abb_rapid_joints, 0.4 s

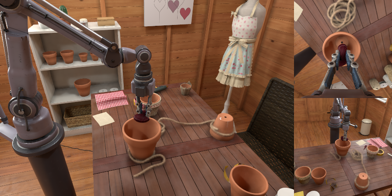R joints 47 10 127 0 89 -62, 266 -285 198, 1 0 -100, 26 -97 1, 17. Camera -262 -607 638, 74 43 -51, 50 -86 0
MoveAbsJ [47.2,10.4,126.7,0.3,89.4,-62.0], vmax, fine, tool0;
g_MoveTo 16.6;

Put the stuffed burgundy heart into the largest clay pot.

MoveAbsJ [48.6,20.9,144.3,0.0,89.8,-63.4], vmax, fine, tool0;
g_MoveTo 15.4;
